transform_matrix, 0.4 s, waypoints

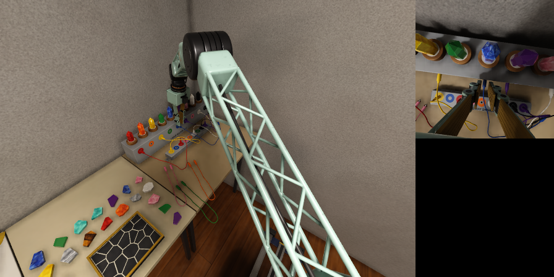R 1021 362 130, 7 8 -99, 78 -62 0, 22. Base. Head -2 40. Camera 65 207 774, 77 -3 -64, -4 -100 0
matrix: 0.619 0.782 0.066 1.021 0.778 -0.623 0.083 0.362 0.106 0.000 -0.994 0.130; gripper: 0.022
base: 0.000 0.000 0.000
head: -0.036 0.697

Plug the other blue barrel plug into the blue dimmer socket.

matrix: 0.672 0.735 0.095 1.031 0.728 -0.679 0.096 0.330 0.135 0.005 -0.991 0.153
